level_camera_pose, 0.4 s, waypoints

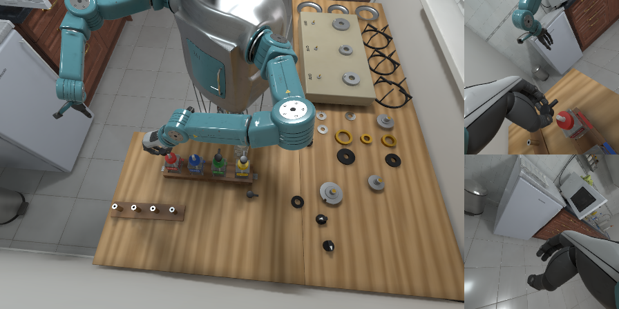R -598 766 555, 0 100 0, -73 1 68, 42, tips 15 18 124, 24 75 125, 7 75 125. L -232 694 342, 0 100 0, 100 0 -9, 19, tips 15 -31 124, 23 -65 125, 6 -64 125. Base. Camera 893, 1 90 43, 100 -1 0
R350691389500600500427501568042t500500500i500500500m500500500 L442673335500600500600500491019t500500500i500500500m500500500 B500500500

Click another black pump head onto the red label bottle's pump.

R351692389500600500427501568041m500499500 L445679337500600500599500487004t502478492i498513496m500511496
